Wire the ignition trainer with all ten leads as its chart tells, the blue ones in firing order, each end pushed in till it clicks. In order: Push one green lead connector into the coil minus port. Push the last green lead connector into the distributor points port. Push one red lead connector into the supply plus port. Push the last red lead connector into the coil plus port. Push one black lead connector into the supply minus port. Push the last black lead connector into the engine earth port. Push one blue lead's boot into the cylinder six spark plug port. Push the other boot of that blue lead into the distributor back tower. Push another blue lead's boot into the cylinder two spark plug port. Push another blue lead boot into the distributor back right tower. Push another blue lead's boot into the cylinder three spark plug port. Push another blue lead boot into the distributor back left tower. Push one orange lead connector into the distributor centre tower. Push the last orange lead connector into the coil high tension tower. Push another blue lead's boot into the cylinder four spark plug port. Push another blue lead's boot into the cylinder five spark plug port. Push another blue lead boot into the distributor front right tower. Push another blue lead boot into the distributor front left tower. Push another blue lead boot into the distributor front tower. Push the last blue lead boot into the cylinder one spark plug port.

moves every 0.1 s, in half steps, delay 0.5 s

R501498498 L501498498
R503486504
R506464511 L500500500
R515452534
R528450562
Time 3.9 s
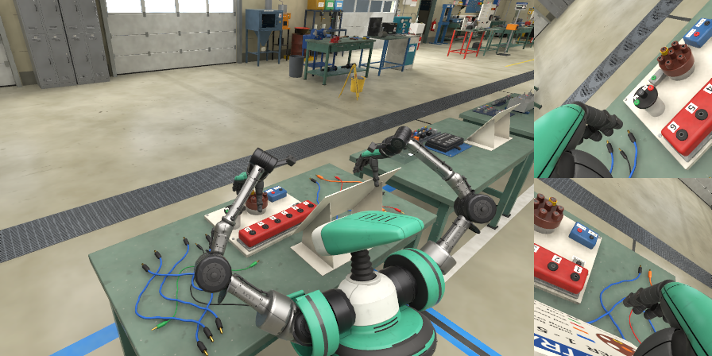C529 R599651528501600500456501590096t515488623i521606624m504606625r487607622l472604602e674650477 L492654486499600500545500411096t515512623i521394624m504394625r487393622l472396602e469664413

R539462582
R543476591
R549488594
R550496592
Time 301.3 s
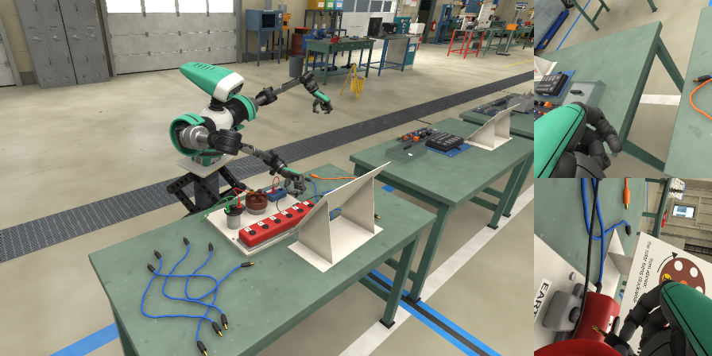C529 R542708579513556418599500516001t520534606i518556609m507545563r490543556l478542551e466635558 L582650708500600500401500511016t518475606i517432608m506456574r490460566l479461560e506642766

R501500498
hold
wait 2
R508504497498500504500
R516506494498500510500t499505498
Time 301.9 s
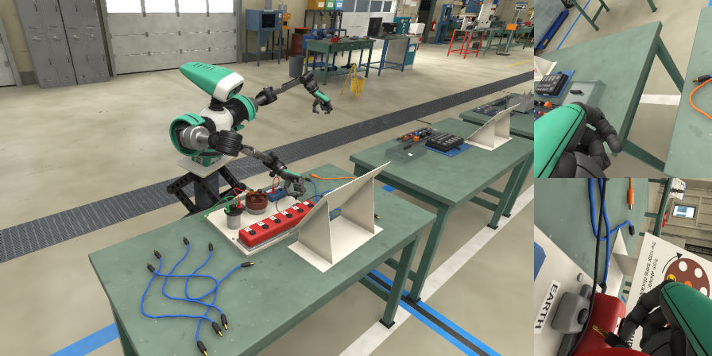C529 R542709579513556418599500516001t520534606i518556609m507545563r490543556l478542551e466635558 L582650708500600500401500511016t518475606i517432608m506456574r490460566l479461560e506642766

R519508493498500514500
R518508495499498513500
hold
hold
R500498500500500500500
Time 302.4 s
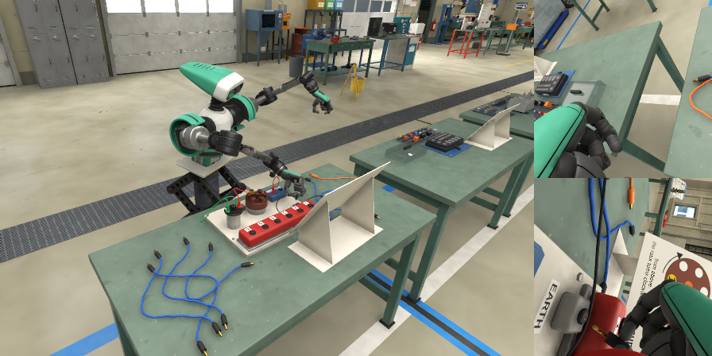C529 R544709578512556418599502516001t520534606i518556609m507545563r490543556l478542551e467635559 L582650708500600500401500511016t518475606i517432608m506456574r490460566l479461560e506642766

hold
hold
hold
hold
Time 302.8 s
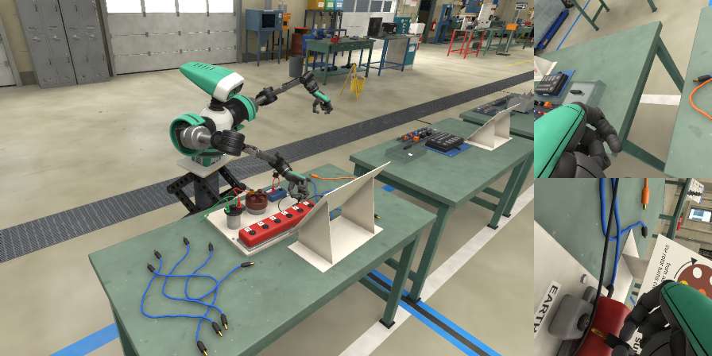C529 R546711577508556417598510516001t519534607i519556609m507545563r490543556l478542551e468635560 L582650708500600500401500511016t518475606i517432608m506456574r490460566l479461560e506642766

R500502500500500496500
R499506502502500490500
R499508502502500490500
R500506500501500494500
R501506498
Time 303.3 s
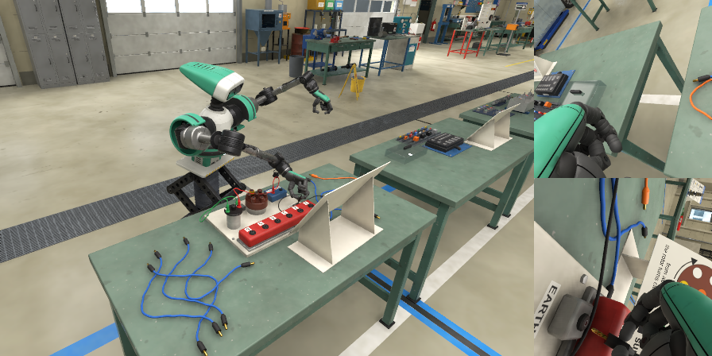C529 R546711577508556417598510516001t519534607i519556609m507545563r490543556l478542551e468635560 L582650708500600500401500511016t518475606i517432608m506456574r490460566l479461560e506642766

R498506499t499506497
R498506499
R497508501i501494496
R500508500t500507496i502493495
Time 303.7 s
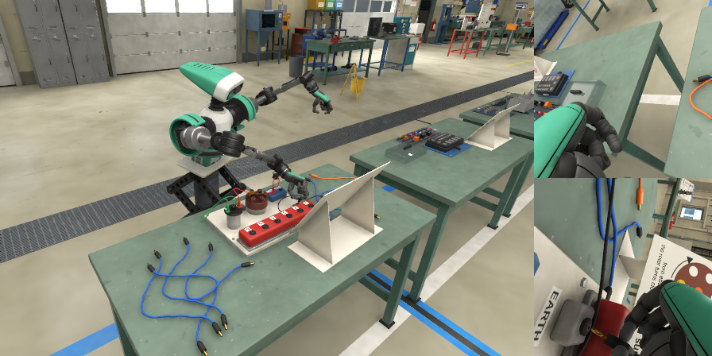C529 R547712578511556418599504516001t519534607i519556609m507545563r490543556l478542551e468637560 L582650708500600500401500511016t518475606i517432608m506456574r490460566l479461560e506642766

Rt500508496i502492495
Rt501510495i502491495
R500500500t501511494i502490494
hold
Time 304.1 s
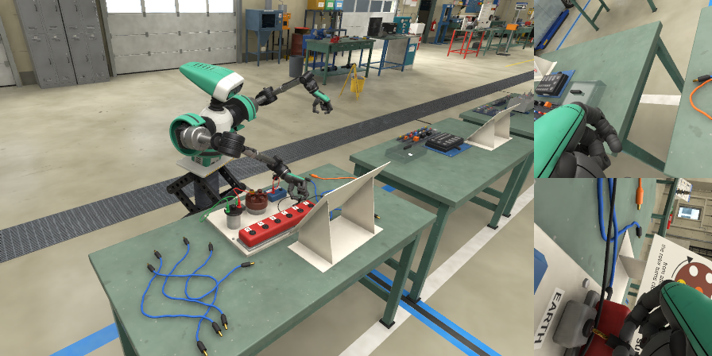C529 R546713578512556418599503516001t518534607i518556608m507545563r490543556l478542551e469637560 L582650708500600500401500511016t518475606i517432608m506456574r490460566l479461560e506642766

Rt500511494
R498500499
hold
hold
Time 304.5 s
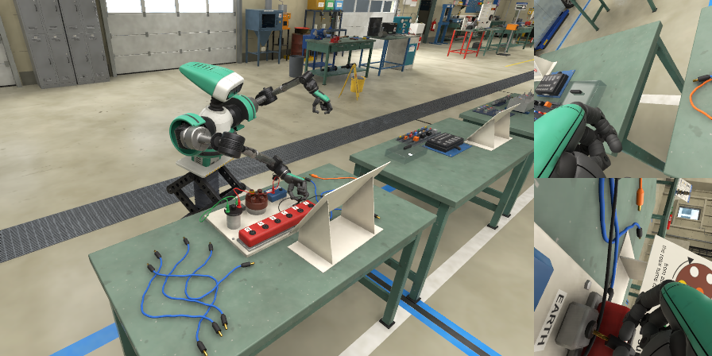C529 R547713578512556418599503516001t518534607i521555608m507545563r490543556l478542551e469637560 L582651708500600500401500511016t518475606i517432608m506456574r490460566l479461560e506642766

Rt501508495i495493495
Rt501506496i494495496
Rt502505497i496495497
Rt502506497
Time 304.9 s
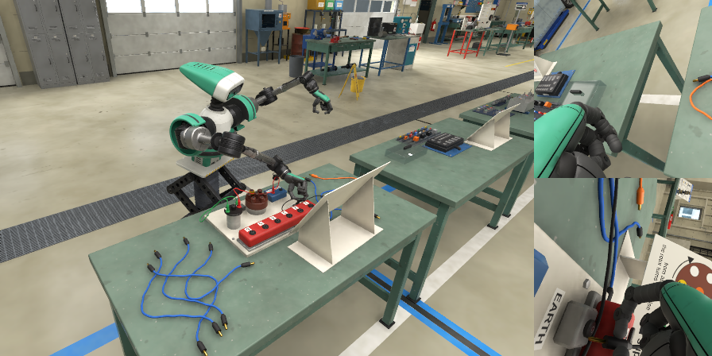C529 R547713578512556418599503516000t517534607i525555608m507545563r490543556l478542551e469637560 L582650708500600500401500511016t518475606i517432608m506456574r490460566l479461560e506642766

Ri501495497
R501498498
R499492497
R498490499t501506497
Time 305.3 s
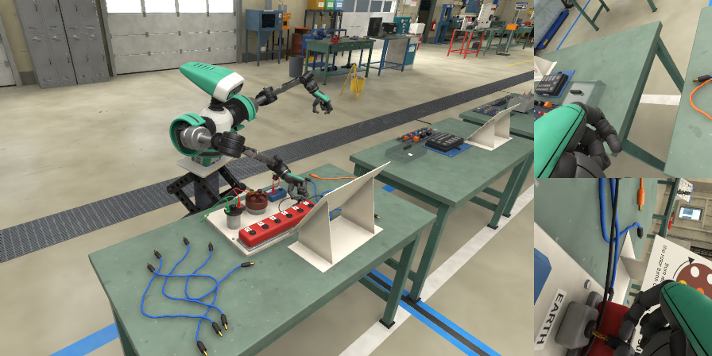C529 R546713578512556418599504516001t517534607i518556608m507545563r490543556l478542551e469637560 L582650708500600500401500511016t518475606i517432608m506456574r490460566l479461560e506642766

hold
R500498500
hold
hold
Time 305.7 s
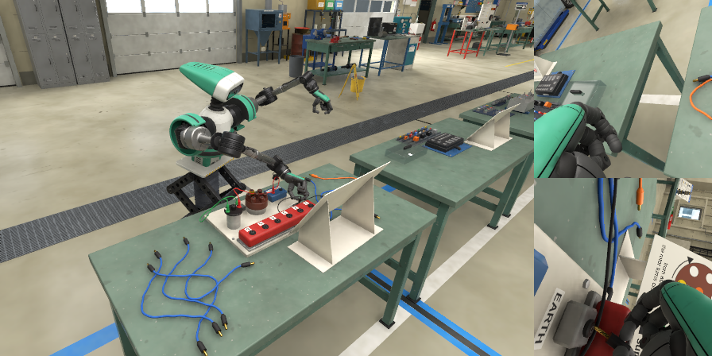C529 R547712577512556418599503516001t518534607i519556608m507545563r490543556l478542551e468637559 L582650708500600500401500511016t518475606i517432608m506456574r490460566l479461560e506642766

hold
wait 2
R500500500498500504500
R500504500498500508500
R498506499499500511500
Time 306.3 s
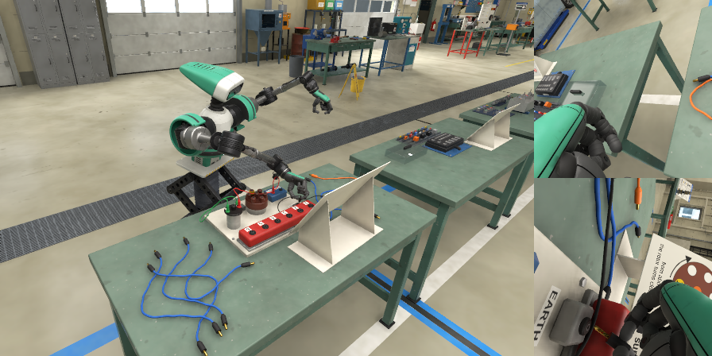C529 R546712578511556418599504516001t518534606i519556608m507545563r490543556l478542551e468636559 L582650708500600500401500511016t518475606i517432608m506456574r490460566l479461560e506642766

R497508501
R500506500
R501508498t501507496i501494497
R501508498t501508496i501493497
Rt501510495i501492496
Rt502511494i502491495
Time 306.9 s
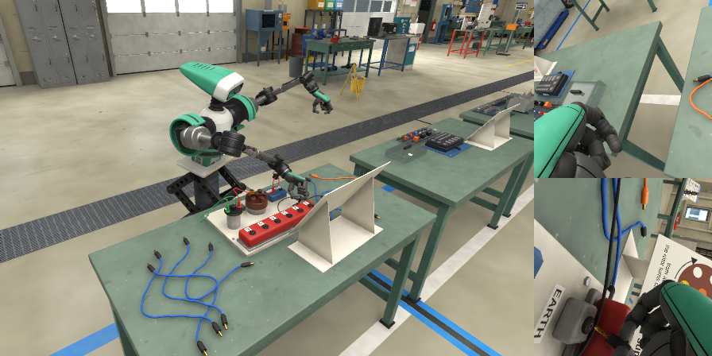C529 R546712577508556417598509516001t518534607i519556608m507545563r490543556l478542551e469636560 L582650708500600500401500511016t518475606i517432608m506456574r490460566l479461560e506642766

R500500496t502512493
Ri502490494
hold
Rt501511494i501491495
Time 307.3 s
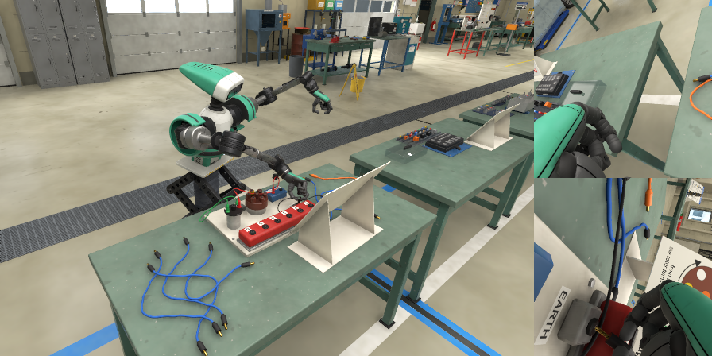C529 R546714578509556418598509516001t518534607i519556608m507545563r490543556l478542551e469637560 L582650708500600500401500511016t518475606i517432608m506456574r490460566l479461560e506642766

Rt501510495i501492496
Rt501509495i501493496
R500498500t501508495
R501498503t501508496i501494497
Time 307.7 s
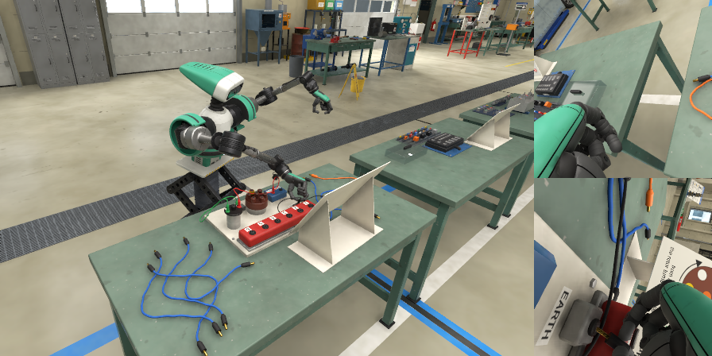C529 R546714578509556418598509517001t518534607i519555608m507545563r490543556l478542551e469637560 L582650708500600500401500511016t518475606i517432608m506456574r490460566l479461560e506642766

R499498506t501507497i501495497
R498500508t501504498i501497498
R498500510m500500501r500499501l500499501
R498502510t501503498m500500503r500499502l501499502
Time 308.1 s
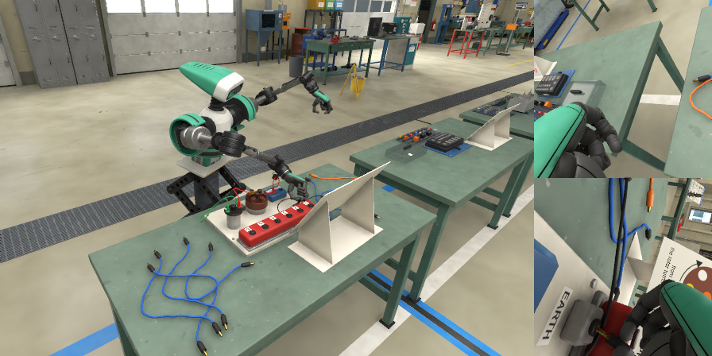C529 R546714578509556418598509517001t518534607i518556609m507545563r490543556l478542551e469637560 L582650708500600500401500511016t518475606i517432608m506456574r490460566l479461560e506642766

R498502510t500504498r500499503
R499502506t500503498l501499502
R499504502504500500500m500499502
R500506500509500500500r500500501
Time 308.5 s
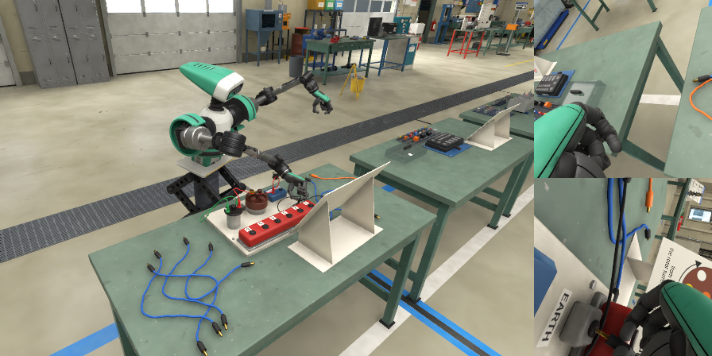C529 R546714579508556417598509516001t518534607i519556609m507545563r490543556l478542551e470637561 L582650708500600500401500511016t518475606i517432608m506456574r490460566l479461560e506642766

R498508499511500501500t501504498
R498508499508500502500i500496498m500500499
Rt501505498i500495498m500501498r500500499l500501499
R500502500502500501500i501494497r500501498
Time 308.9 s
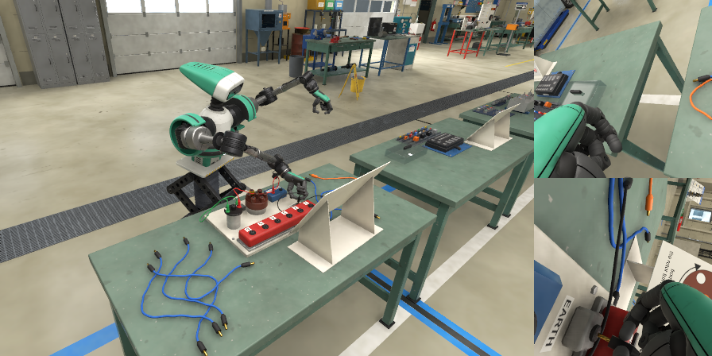C529 R546714581508556418598509516001t517534606i519556608m507545566r490542559l479541553e470637562 L582650708500600500401500511016t518475606i517432608m506456574r490460566l479461560e506642766

Rt501506497m500501498r500501497l500501498
Rm500500498
Rm500500498
Rl500500499
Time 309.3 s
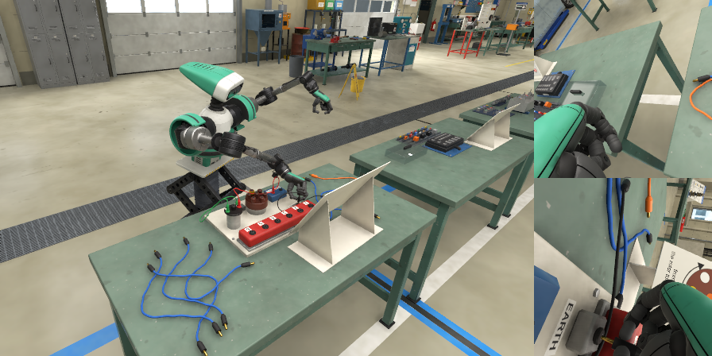C529 R546715581508561421598509517001t517534606i518556609m507544567r490542559l479540554e469638560 L582650708500600500401500511016t518475606i517432608m506456574r490460566l479461560e506642766

hold
R499500502500500496500
R497498505501500494500
R496500503502494496500
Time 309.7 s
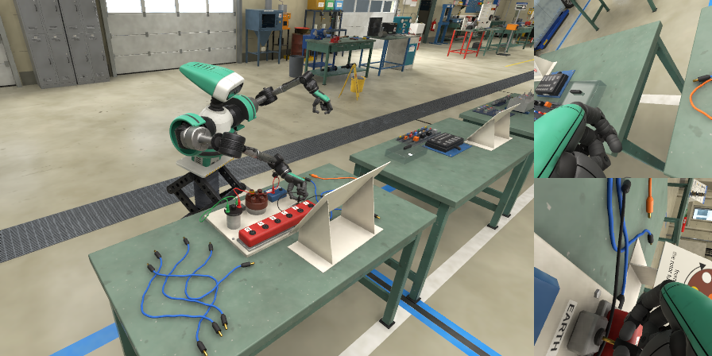C529 R546715581508561421598509517001t518534606i519556609m507545564r490543557l478542552e469638560 L582650708500600500401500511016t518475606i517432608m506456574r490460566l479461560e506642766

R497504501501490498500t501505498i501495497r499501499
R498504499500498500500t500503499i500496498r499500500l500500501
R500506500500508500500i500497498m500500502r500499501l501500502
R502506501500512500500i501496498r500499502
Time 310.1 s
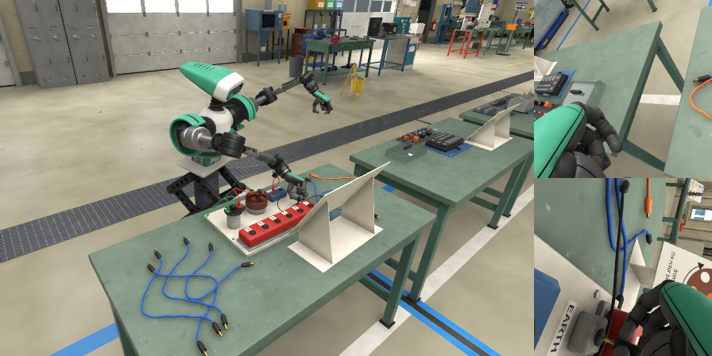C529 R545715582509561422598506517001t518534606i519556609m507545563r490543556l478541551e469638560 L582650708500600500401500511016t518475606i517432608m506456574r490460566l479461560e506642766

R502508501500512500500t501504498
R500506500500504500500t501505497i501495497
R498506499500494500500m500500499r500501499l500500499
R499506497t501506497i501494497r500501498
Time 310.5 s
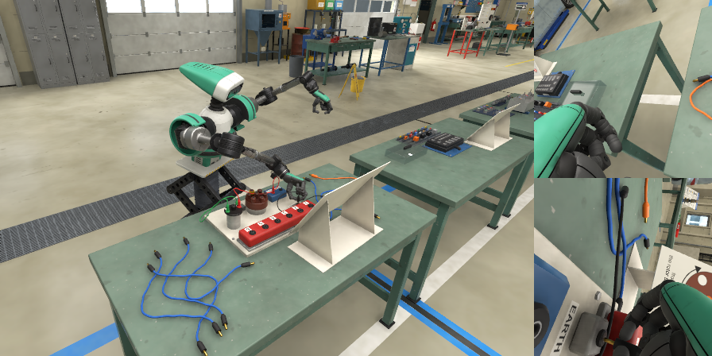C529 R545716582511562422598506518001t517534606i518556609m507545563r490542557l478541552e469638560 L582650708500600500401500511016t518475606i517432608m506456574r490460566l479461560e506642766

R499506497500496500500m500500498
Rl500500499
hold
hold
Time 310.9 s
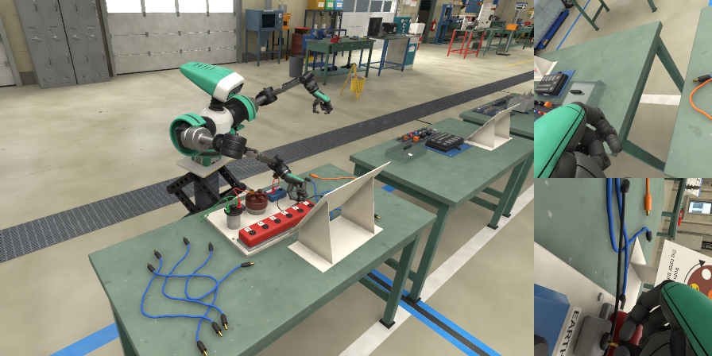C529 R545717582508562422599506514001t517534606i519556608m507545565r490542558l479541553e470639561 L582651708500600500401500511016t518475606i517432608m506456574r490460566l479461560e506642766

hold
hold
hold
R503500493498500514500
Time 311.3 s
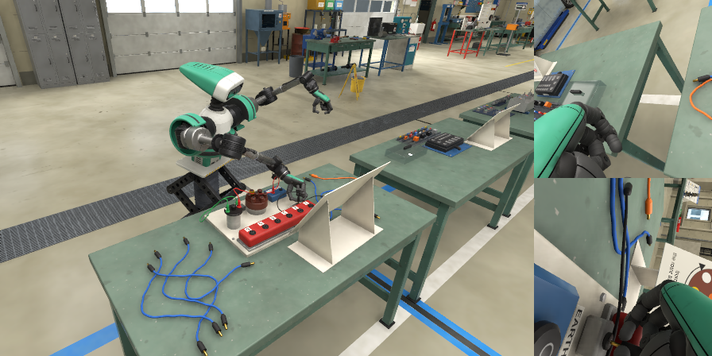C529 R545718582510562422598505517000t517535606i519556608m507545563r490543556l478541551e469639560 L582650708500600500401500511016t518475606i517432608m506456574r490460566l479461560e506642766

R507498490495500524500
R506498492496500518500
hold
hold
